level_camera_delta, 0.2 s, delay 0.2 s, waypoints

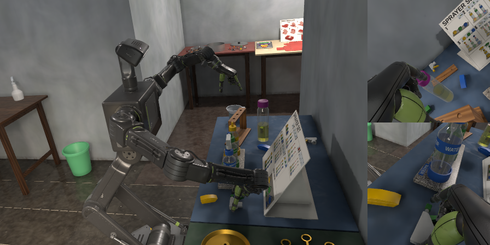R 112 821 1007, -42 91 6, 15 1 99, 65, tips 15 -8 124, 15 101 125, 6 43 73, -10 41 63, -21 40 57. L 188 524 1520, 10 99 -4, -93 10 36, 64, tips 15 7 125, 15 -100 125, 6 -44 74, -10 -40 66, -22 -39 59. Base. Camera 1642, -5 41 91, 99 11 0

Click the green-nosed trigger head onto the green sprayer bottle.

R499451500501501501499t501499500i500500500m500500501r500500502l500500502 L500500499500500500499t500500500i500500500m500500500r500500500l500500500 B500500500
